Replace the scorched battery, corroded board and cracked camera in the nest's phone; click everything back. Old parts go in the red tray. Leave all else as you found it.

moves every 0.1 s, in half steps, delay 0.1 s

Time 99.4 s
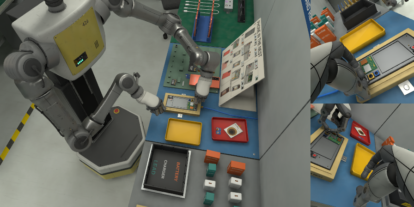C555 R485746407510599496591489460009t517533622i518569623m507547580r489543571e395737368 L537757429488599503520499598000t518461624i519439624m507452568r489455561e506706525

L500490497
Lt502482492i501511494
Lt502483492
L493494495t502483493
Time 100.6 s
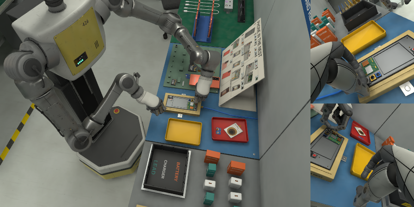C555 R485746407510599496591489460009t517533622i518569623m507547580r489543571e395737368 L537756428488599503521500598000t519456622i520444622m507451565r489453558e506706525

L504482501500500497500t499506500i499493501m500503508r500502505
L510480502498500489500t499509500i499491501m500501512r501503510
L514482505497500483500m500499509r500502506
L514486505496500485500m500500507r500501506
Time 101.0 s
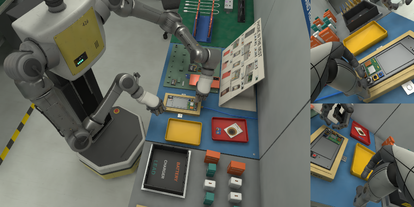C555 R485746407510599496591489460009t517533622i518569623m507547580r489543571e395737368 L539753429491600502520499598000t518461622i519436623m507454573r489455564e507704526

L510490502496500488500m500500503r500501504
Li499501500
L500498500r500500502
Lt500499500
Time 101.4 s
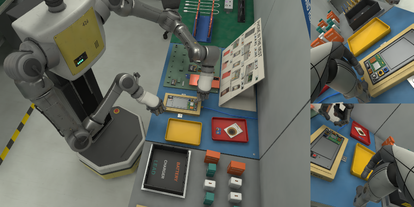C555 R485746407510599496591489460009t517533622i518569623m507547580r489543571e395737368 L542751429500600500520500598006t517465622i519433624m507453580r489457571e506704529

hold
hold
L493498500500504500500
L490498498497510500500
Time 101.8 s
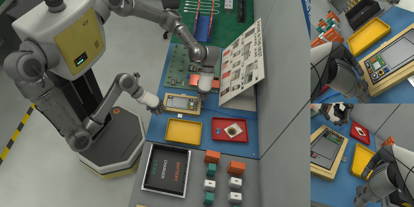C555 R485746407510599496591489460009t517533622i518569623m507547580r489543571e395737368 L542751430500600500521500598005t517465622i518433624m507453580r489457571e506704528

L485498497496516502500
L482498497496520502500
L482500497494524501500
L485504497494524501500
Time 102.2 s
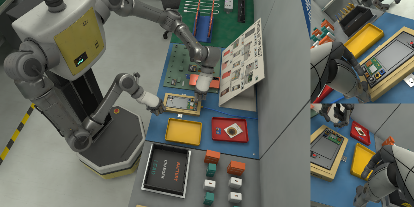C555 R485746407510599496591489460009t517533622i518569623m507547580r489543571e395737368 L539751429499600497533503594005t517465622i518433624m507453580r489457571e507703528

L488510496497516500500
L490518498
L493518500500502500500
L494514501
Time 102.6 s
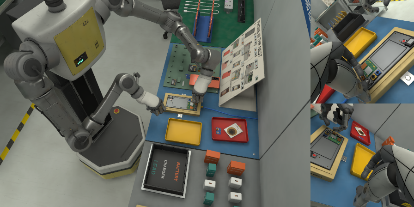C555 R485746407510599496591489460009t517533622i518569623m507547580r489543571e395737368 L537755428498600495542505590005t517465622i518433624m507453580r489457571e507704527

L497512500
L498510499
L498506499
hold
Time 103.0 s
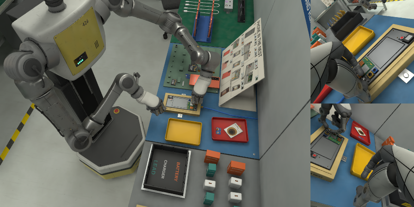C555 R485746407510599496591489460009t517533622i518569623m507547580r489543571e395737368 L537757428498600495543505590005t517465622i518433624m507453580r489457571e506705526

hold
Li500501500
Lt501496500i501504500
hold
Lt501496500i501505500
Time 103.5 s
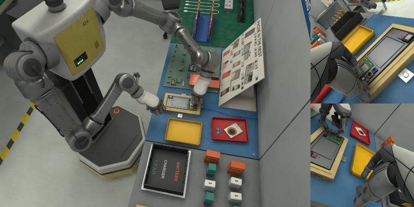C555 R485746407510599496591489460009t517533622i518569623m507547580r489543571e395737368 L537758428498600495543505590004t517464622i518434624m507453580r489457571e506705526

Lt500501500i500502500
Lt500497499i500504498r500500499
Lt500495498i500505497m500500498r500500497
Lt501494498m500500497
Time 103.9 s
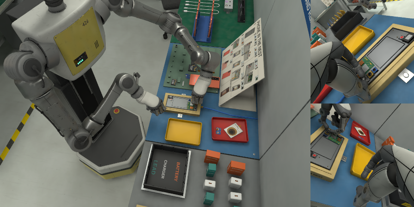C555 R485746407510599496591489460009t517533622i518569623m507547580r489543571e395737368 L537758428498600495543505590001t518462622i519437624m507453580r489457571e506705526

Lm500500496r500500497
Lt501493498i501506497m500500497r500500497
L497496498t500492498i501507497m500500497r500500497
Lt501491497m500500497r500499497
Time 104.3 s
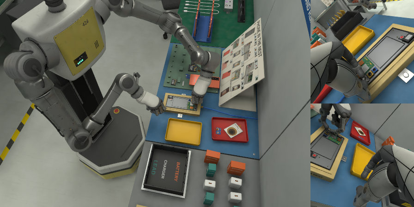C555 R485746407510599496591489460009t517533622i518569623m507547580r489543571e395737368 L537758428498600495543505590001t518462622i519437624m507453576r489456567e506705526

L497496500t501491497i502508496m500500497
L497494500t501490496i502510495m500500497r500499498
Lt501489496m500500497r500499498
L498492499t501488496i502511495m500500497r500499497
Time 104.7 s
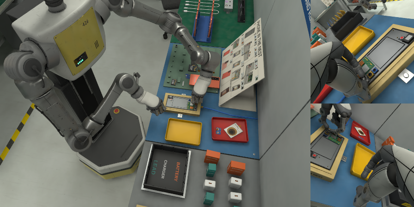C555 R485746407510599496591489460009t517533622i518569623m507547580r489543571e395737368 L537757429498600495543505590001t518462622i519437624m507453572r489455564e506705526

L498488499t501488496m500499497
L497484500t501488496r500499498
L497482500t501489495
L497486500t501490496i501512494
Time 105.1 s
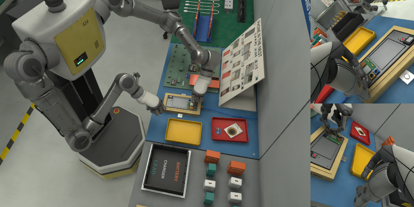C555 R485746407510599496591489460009t517533622i518569623m507547580r489543571e395737368 L537755428498600495543505590000t518461623i520437625m507452569r489454561e507704527

Lt501490496
hold
hold
L500490493500496500500
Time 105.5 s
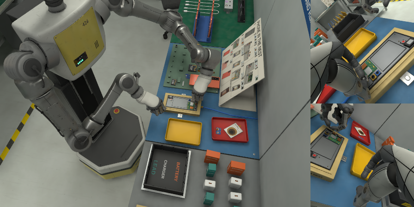C555 R485746407510599496591489460009t517533622i518569623m507547580r489543571e395737368 L537754429498600495543505590001t518461622i519437625m507452568r489454561e507704527

L506482485500492500500
L519486467500482500500t501489496
L531494449500472500500
L537498438500468500500
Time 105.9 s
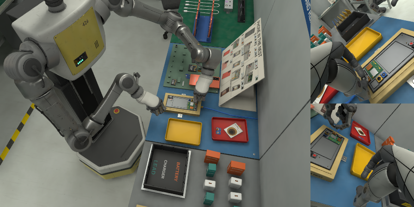C555 R485746407510599496591489460009t517533622i518569623m507547580r489543571e395737368 L539752425498600495536505593001t518461623i519437625m507452568r489454561e508704524

L540498436500466500500
L542496434500464497500t501489496
L539498434500462497500t501489496
L539498434500462497500t501489495
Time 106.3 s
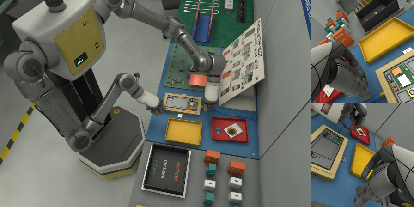C555 R485746407510599496591489460009t517533622i518569623m507547580r489543571e395737368 L549752411498600496512505599001t518461623i519437624m507452568r489454561e510706513

L540496433500464497500t501489495
L540496433500464497500t501489495
L540498433498464496500t501489496
L539498434498464496500t501489496
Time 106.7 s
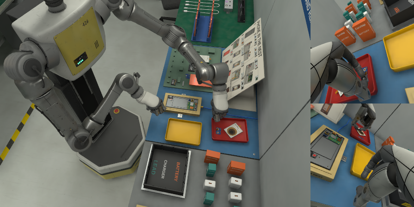C555 R485746407510599496591489460009t517533622i518569623m507547580r489543571e395737368 L558752397499600496484504599001t518461622i519437624m507452568r489454561e510708498

L537500438500464497500t501489496
L528512449500472497500t501489496
L518526464501480496500t501489495
L509538484t501489495
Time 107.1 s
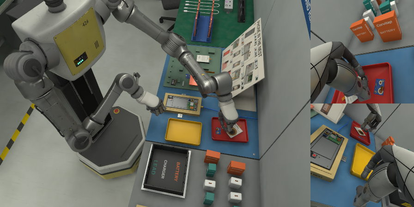C555 R485746407510599496591489460009t517533622i518569623m507547580r489543571e395737368 L566753384500600495461504592001t518461623i519437624m507452568r489454561e509709483

L501544496500496497500t501489495
L497538500t501489496
L497524500t501489496
Lt501489496
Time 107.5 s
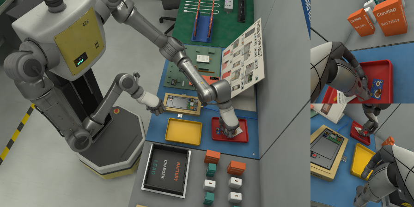C555 R485746407510599496591489460009t517533622i518569623m507547580r489543571e395737368 L568762382502600496457505590001t518461622i519437624m507452568r489454561e506711479

Lt501489496
Lt501489496
Lt500492497i501509496
Lt500497499i500503499
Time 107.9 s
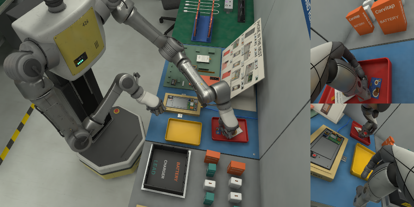C555 R485746407510599496591489460009t517533622i518569623m507547580r489543571e395737368 L568763382502600496457505590001t518461623i519437624m507452568r489454561e506711478

Lt500501500i500499500
hold
Lt500501500i500498500
Lt500502500i500498500
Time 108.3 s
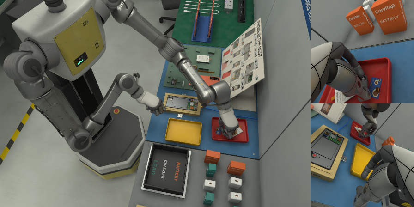C555 R485746407510599496591489460009t517533622i518569623m507547580r489543571e395737368 L568763382502600496457505590001t518462623i519437624m507452568r489454561e506711478

Lt500503500i500497500m500500502r500501502
Lm500501506r500502505
Lm500502508r500503507
Lm500501508r500502507
Li500501499m499500506r500501505
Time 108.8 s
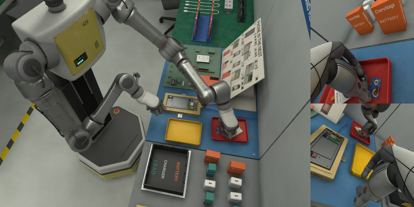C555 R485746407510599496591489460009t517533622i518569623m507547580r489543571e395737368 L568763382502600496457505590005t517465623i519433624m507453574r489456565e505711478

Lr500500503
Lr500500502
hold
hold
L497480500
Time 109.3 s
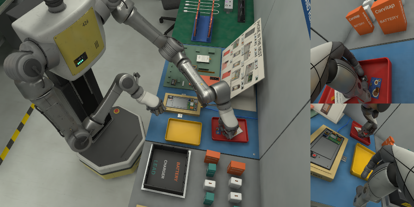C555 R485746407510599496591489460009t517533622i518569623m507547580r489543571e395737368 L568763382502600496457505590005t517465623i519434624m506453579r489457571e505711478

L497460505m500500501
L488446521500504500500
L476444542500506500500t500499499
L463462567500510500500t500499500
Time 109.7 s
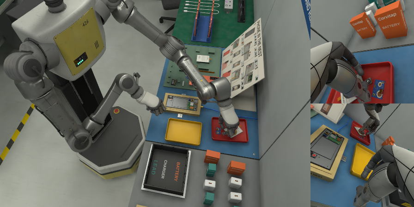C555 R485746407510599496591489460009t517533622i518569623m507547580r489543571e395737368 L567756384502600495458505590005t517465623i519434624m506453580r489457571e507710482

L451486588500512500500
L447498597500514503500
L448500598500514503500
L450500599500514503500
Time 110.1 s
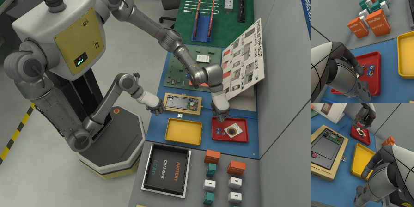C555 R485746407510599496591489460009t517533622i518569623m507547580r489543571e395737368 L558751401503600495465506593004t517464623i519434624m506453580r489457571e505714502

L454500600500514503500
L460500602500514503500
L464500604502514501500
L470498606502514501500
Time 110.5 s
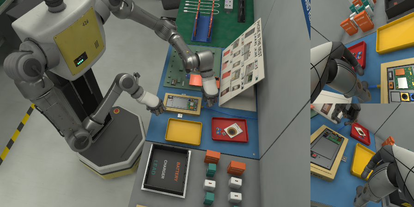C555 R485746407510599496591489460009t517533622i518569623m507547580r489543571e395737368 L548751423502600494474506596004t517464623i519434624m506453580r489457571e499713525

L471498607500514503500
L474500606500514503500
L474500606500514503500e468454587
L474498606502514501500e466450583
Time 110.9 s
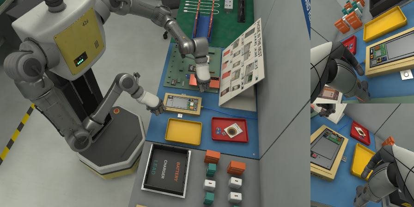C555 R485746407510599496591489460009t517533622i518569623m507547580r489543571e395737368 L542751446502600494484506599004t517464623i519434624m506453580r489457571e493705547

L474498606502514501500e466444579
L476498608500514503500
L476500608500514503500
L476500608502512501500
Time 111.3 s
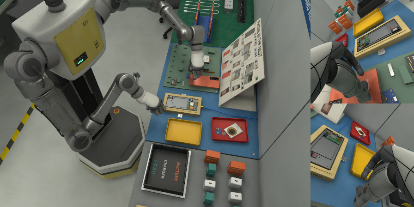C555 R485746407510599496591489460009t517533622i518569623m507547580r489543571e395737368 L537751469501600494495506600004t517464623i519434624m506453580r489457571e484693565

L474498606502512501500
L473498608502514501500
L476498608502514501500
L476498608502514501500e456462535
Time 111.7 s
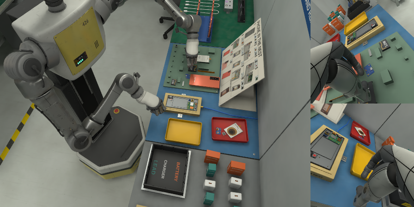C555 R485746407510599496591489460009t517533622i518569623m507547580r489543571e395737368 L532751492500600494504505600004t517464623i519434624m506453580r489457571e475679578

L474500609502514501500
L473500608500514503500
L474498606500514503500
L476498603502512501500
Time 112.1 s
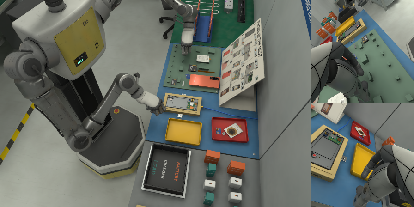C555 R485746407510599496591489460009t517533622i518569623m507547580r489543571e395737368 L527751515500600494515506599004t517464623i519434624m506453580r489457571e465672586

L479500595502510501500
L482504571502508501500
L489508544502506501500
L495506521
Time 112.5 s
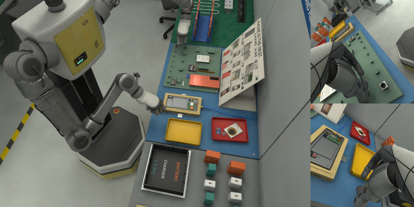C555 R485746407510599496591489460009t517533622i518569623m507547580r489543571e395737368 L522752535499600494522506597004t517464623i519434624m506453580r489457571e457669589

L498500506
hold
hold
L485506504500498500500
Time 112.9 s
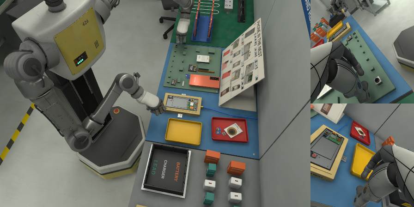C555 R485746407510599496591489460009t517533622i518569623m507547580r489543571e395737368 L522753537499600495523506597004t517464623i519434624m506453580r489457571e457670589

L474514509500496500500
L475520507501496498500e485500504
L482524505501496498500e493506500
L492522501
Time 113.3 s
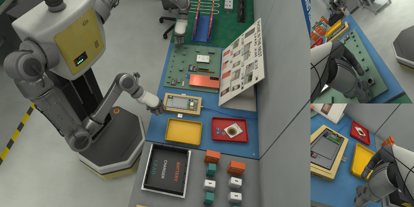C555 R485746407510599496591489460009t517533622i518569623m507547580r489543571e395737368 L518756539499600495521505598004t517464623i519434624m506453580r489457571e453670590

L496516499
hold
L497500500
hold
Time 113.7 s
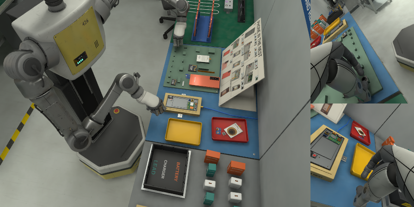C555 R485747407510599496591489460009t517533622i518569623m507547580r489543571e395737368 L518760539499600495520505598004t517464623i519434624m506453580r489457571e453672589

Lt501497500i500501500
Lt501494500i500505500
hold
Lt501494500i500505500
Lt500497499i500502499
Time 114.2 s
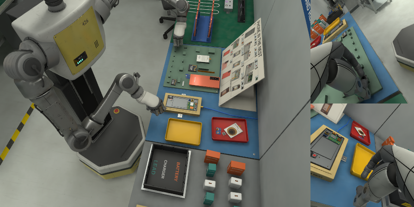C555 R485746407510599496591489460009t517533622i518569623m507547580r489543571e395737368 L518760539499600495520505598000t518460623i519436624m506454580r489457571e453672589

Lt501493497i501506497m500499498r500499498
Lt501489495i502511494m500500496r500500497
Lt501488495i502512494r500500497
Lt501488495i502513494m500500497r500500497
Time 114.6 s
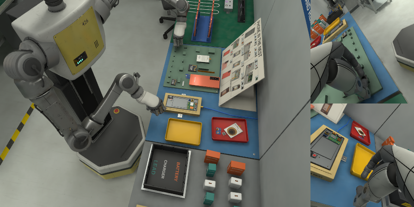C555 R485746407510599496591489460009t517533622i518569623m507547580r489543571e395737368 L518760539499600495520505598000t518460623i519436624m507453578r489456569e453672589

Lt501488495m500500497r500500497
Lt501488495m500500497r500500497
Lt501488495m500500497r500500497
Lt501488495m500500497r500499497
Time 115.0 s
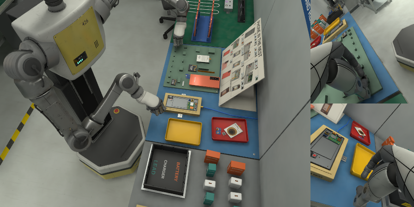C555 R485746407510599496591489460009t517533622i518569623m507547580r489543571e395737368 L518760539499600495520505598000t518460623i518436624m507453574r489457566e453672589

L498496499t501488495m500500497r500499497
Lt501488495m500500497
L497494500t501488495m500499497r500499498
L497492500t501488495
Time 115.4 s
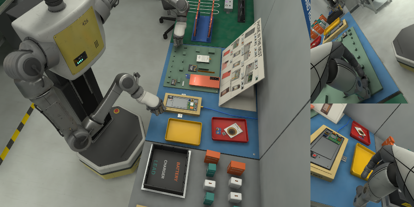C555 R485746407510599496591489460009t517533622i518569623m507547580r489543571e395737368 L518759539499600495520505598000t518460623i518436625m507453570r489456562e453672589

L498490499t501488495r500499499
L498488499t501488495m500499499r500498499
L498484499t501488495
L497482498t501488495
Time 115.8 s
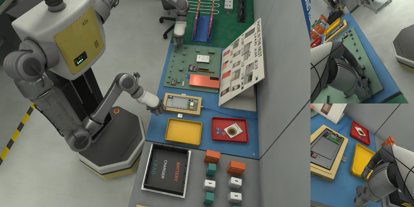C555 R485746407510599496591489460009t517533622i518569623m507547580r489543571e395737368 L518758539499600495520505598000t518460623i518436625m507452568r489454561e453671590

L496488499t501488495
Lt501488495
Lt501488495
Lt501488495
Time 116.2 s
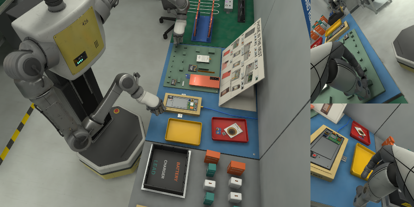C555 R485746407510599496591489460009t517533622i518569623m507547580r489543571e395737368 L517756539499600495520505598000t518460623i518436625m507451568r489453560e452669590

L498496499t501488495
L498482496t501488495
L499470487t501488495
L504476456t501488495
L511490425t501488495
